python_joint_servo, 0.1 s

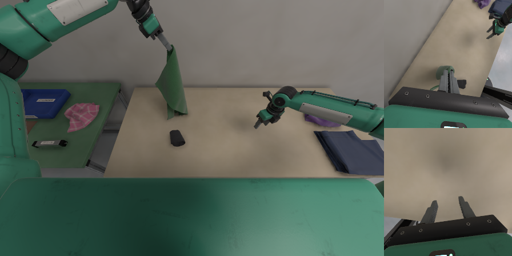R joints 74 66 -95 107 78 -73 22, 522 -379 962, 0 0 -100, 35 -94 0, 54. L joints 101 34 -87 82 109 -72 -23, 698 105 1281, 16 -48 -86, -95 -32 0, 3. Torso joints 772. Base. Head 0 57. Camera 126 6 1549, 54 0 -84, 0 -100 0
right.servo_j([1.295, 1.154, -1.658, 1.860, 1.358, -1.270, 0.385])
right.gripper.move(0.054)
left.servo_j([1.764, 0.601, -1.526, 1.439, 1.909, -1.256, -0.402])
left.gripper.move(0.003)
torso.move(0.772)
base.move(0.000, 0.000, 0.000)
head.move(0.002, 1.000)

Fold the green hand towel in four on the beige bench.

left.servo_j([1.764, 0.601, -1.526, 1.438, 1.910, -1.257, -0.405])
left.gripper.move(0.002)
base.move(-0.001, -0.050, -0.001)
head.move(0.003, 0.999)
